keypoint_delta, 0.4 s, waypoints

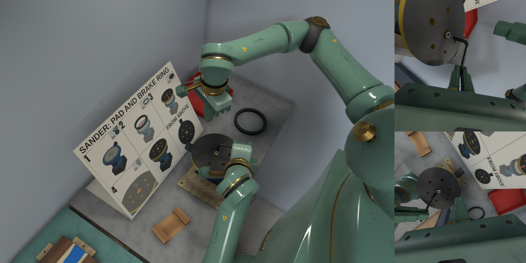R 71 675 546, 0 100 0, -54 0 84, 0. L 160 706 463, 18 51 84, 5 -86 51, 5. Base. Camera 1810, 5 81 59, 100 -6 0

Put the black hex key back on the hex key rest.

R500500500502500497497500504 L450439510514567447523548440 B500500500
